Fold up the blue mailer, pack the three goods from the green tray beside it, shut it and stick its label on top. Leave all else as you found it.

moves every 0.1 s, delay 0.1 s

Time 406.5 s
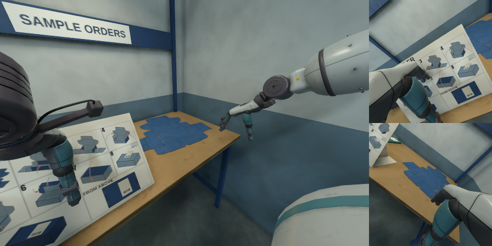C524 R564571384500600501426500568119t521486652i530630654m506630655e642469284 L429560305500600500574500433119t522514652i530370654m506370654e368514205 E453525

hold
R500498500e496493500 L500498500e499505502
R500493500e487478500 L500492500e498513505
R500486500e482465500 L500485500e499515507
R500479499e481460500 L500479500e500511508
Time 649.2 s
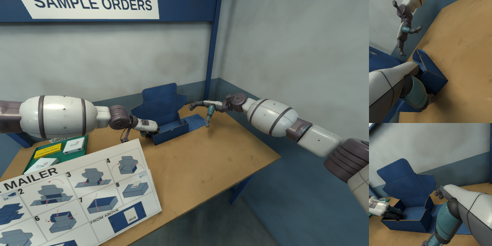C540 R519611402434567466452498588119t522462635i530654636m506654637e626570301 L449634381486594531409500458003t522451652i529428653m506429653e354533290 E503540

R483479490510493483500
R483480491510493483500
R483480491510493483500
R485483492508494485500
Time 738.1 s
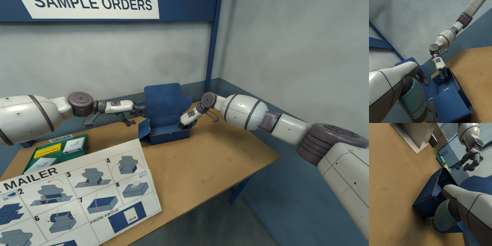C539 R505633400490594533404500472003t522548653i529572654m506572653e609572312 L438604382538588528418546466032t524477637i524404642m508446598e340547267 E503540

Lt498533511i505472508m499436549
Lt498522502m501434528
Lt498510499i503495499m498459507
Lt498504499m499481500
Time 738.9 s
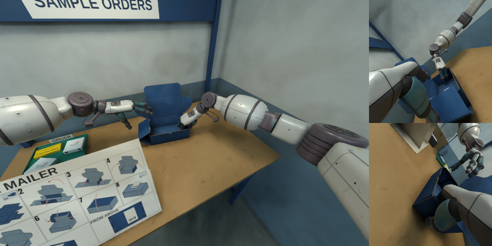C539 R505633400490594533404500472003t522548653i528572654m506572653e609572313 L438604382538588528418546466119t521514652i530370654m506370654e340547267 E503540

L497524502t500490501i500509501m500511500
L498526502t500489500i500510500m500511500
L501523501500500499500t500490500i500510500m500511500e503515502
L503519501t500490500i500510500m500511500e503517501
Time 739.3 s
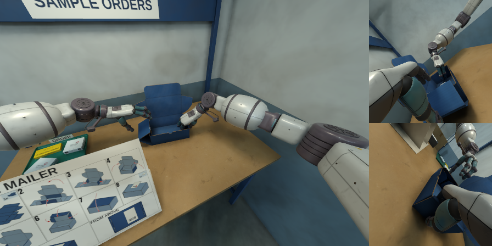C539 R505633400490594533404500472003t522548653i528572654m506572653e609572312 L438612383540587528419548467099t522502653i530382655m506382654e341553267 E503540

L504515501501500498500t500489500i500510500m500511500e503516501
L505510502t500489500i500510500m500511500e502512500
L507505502500500500500t500488500i500511500m500511500e503507503
L509499502t500502500i500511500m500506500
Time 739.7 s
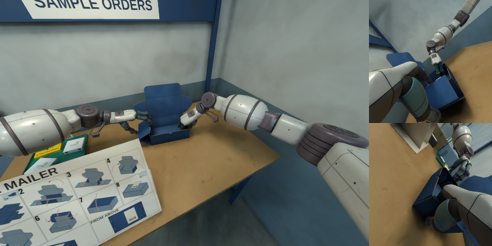C539 R505633400490594533404500472003t522548653i528572654m506572653e609572313 L439618383542586529420550468076t521491653i530394655m506395655e342558268 E503540

L510496503499500502500t501491500i500503500m500502499
L510496503499500502500t502476499i500508500m500505499
L509495503499500502500t501480499i500505499
L508496502499500502500t501481497i500512498m500509499
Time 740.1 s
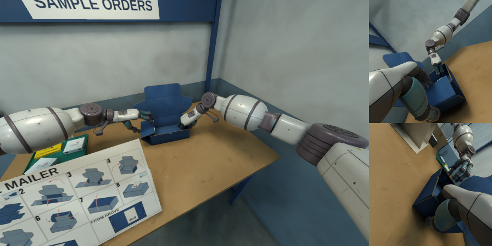C539 R505634400490594533404500472003t522548653i528572654m506572653e609572313 L443617384540588527418547467057t522478653i530402655m506400654e343557270 E503540

L507496502500500502500t501486498i500512498m500511499
Lt499509501i500498501m500502501
Lt498515502
Lt498518502
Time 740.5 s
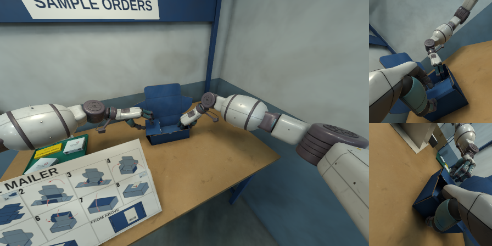C539 R505634400490594533404500472003t522548653i528572654m506572653e609572313 L445615385538589527417545467042t522471652i530410654m506408654e343556272 E503540

R500500500 Lt499511501
L500500501
Lt501502500
Lt501499500
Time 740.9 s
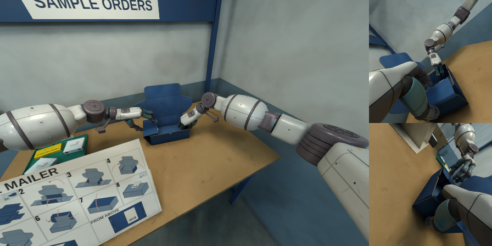C540 R505633400491594532404500472003t522548653i528572654m506572653e609572312 L445615385538589527417545467061t520486654i530405655m506405655e343556272 E503540

R500501501 Lt501497500
L504500501500500501500t501496500
R499503501 L511498502499500502500t501495500
L515497503498500502500t501495500
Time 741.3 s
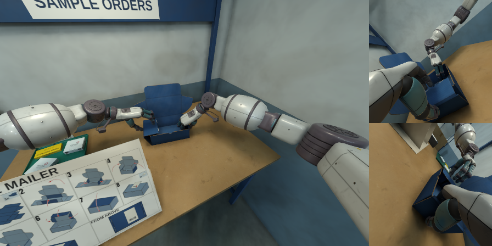C539 R505634400491594532404500472003t522548653i528572654m506572653e609572313 L447615385537589527417544467058t521483654i530405655m506405655e344555273 E503540

L514497504498500502500t501495500
L511500503499500502500
L509500503500500502500t501496499
L506505501501498505500
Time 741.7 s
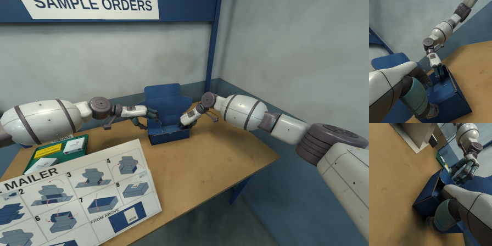C539 R505634400490594533404500472003t522548653i528572654m506572653e609572313 L451614386534591525415541466055t522480654i530405655m506405655e346553277 E503540

L501510499505496509500t500497499
L499513497507496513500e498476501
L499515497506498515500e502473507
L502514499504500516500e508473515
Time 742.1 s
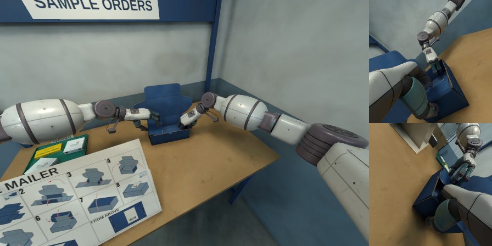C539 R505634400491594533404500472003t522548653i528572654m506572653e609572313 L451619386518593533411530465052t522478653i530405655m506405655e346546279 E503540

L505515500501501516500t500501500
L505514501499503515500
L505514501497505514500
L503512500497504511500
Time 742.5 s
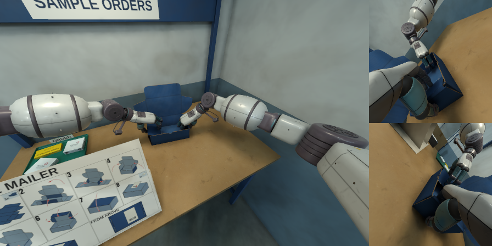C539 R505633400490594533404500472003t522548653i528572654m506572653e609572313 L452625386500595532405510469054t521479653i530405655m506405655e351539287 E503540

Lt500500501
hold
hold
L499504501497501501500t500497500m500504500
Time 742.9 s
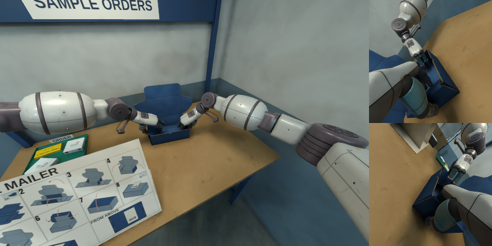C539 R505633400490594533404500472003t522548653i528572654m506572653e609572313 L452626385496595531405505470054t521479654i530405655m506405655e353539289 E503540

L498508501494502501500t500494500i500501500m500506500
L498510501493502501500
L497510501493501501500t500495499i500505499m500500499
L497508501492501501500m500499499e506500507
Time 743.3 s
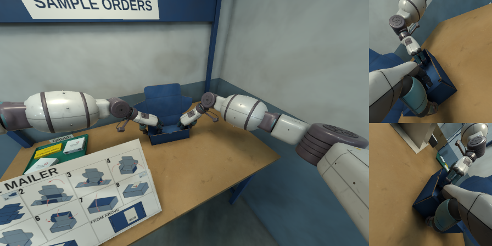C539 R505633400490594533404500472003t522548653i528572654m506572653e609572313 L451630385495597523404502472045t522473653i530406655m506410655e355540291 E503540

L497508502492500500500t500495499i500506499m500502499e506501507
L497508502492500498500e506504507
L497510501492500498500
Lt500498500i500503500
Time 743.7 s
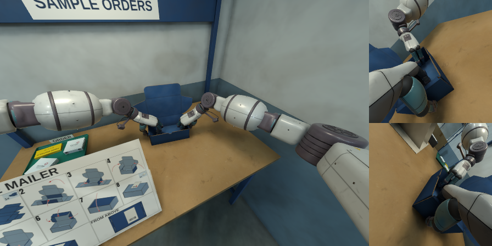C539 R505634400490594533404500472003t522548653i528572654m506572653e609572313 L450633385497599512404500472037t522469652i530411654m506412654e357542294 E503540

L499502501498500500500t500504501i500500501m500500501
hold
hold
Lt500499500m500501500
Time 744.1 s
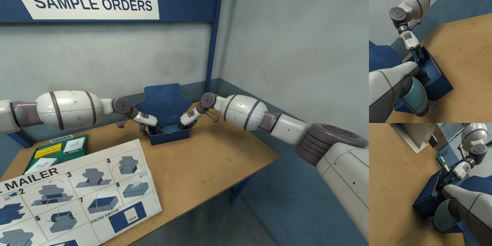C539 R505634400490594533404500472003t522548653i528572654m506572653e609572313 L450633385497599510404500472041t522472653i530411655m506411655e357542294 E503540

L499501500t500494500m500505500
L498501500t500491500m500508500
L497501500t500489500m499500500
L497500500t500495499i500506499m500501499
L497500500t501488495i500513497m500504497
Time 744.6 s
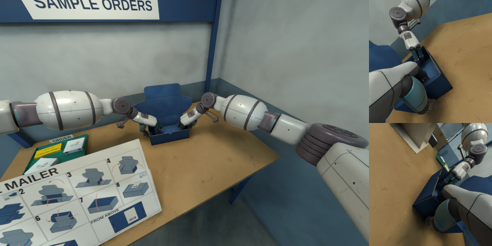C539 R505634400490594533404500472003t522548653i528572654m506572653e609572313 L449634385497599510404500472029t522462653i530411655m506414655e357542294 E503540

L498500499t502478491i500519495m501509496
L498501499t502477491i500517495m500509497
R499503500 L499499500t503478492i500513496m500508498
L501498501i500508498m500506499
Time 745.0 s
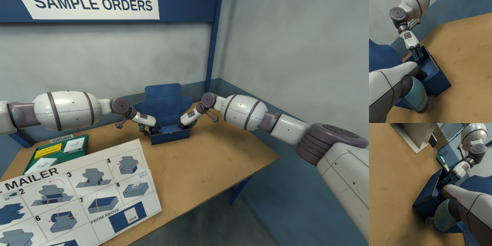C539 R505634400491594533404500472003t522548653i528571654m506572653e609572313 L448634384497599510404500472006t522452649i530427651m506423651e356542293 E503540

L502497501t502482494i500510498m500505500
L503497501t502481493i500511497m500504500
Lt502479492i499512496m500505499
L502499501t502480492i499512496m500506498
